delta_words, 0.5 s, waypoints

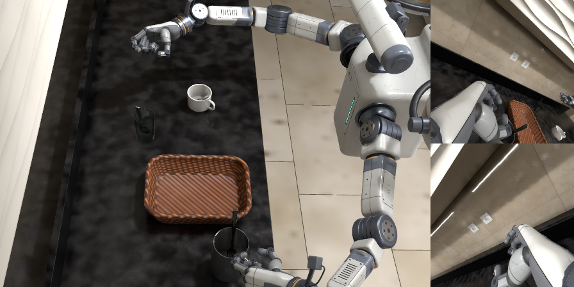R -128 1172 1355, -21 22 -95, -98 -2 21, 32, tips 15 15 108, 16 79 109, 7 44 74, -10 40 66, -21 39 59. L 154 1187 708, -21 35 91, 97 -2 23, 12, tips 17 -28 107, 17 -66 108, 6 -44 74, -10 -41 66, -21 -39 59. Camera 1457, 5 75 65, 100 -6 0

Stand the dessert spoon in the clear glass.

done
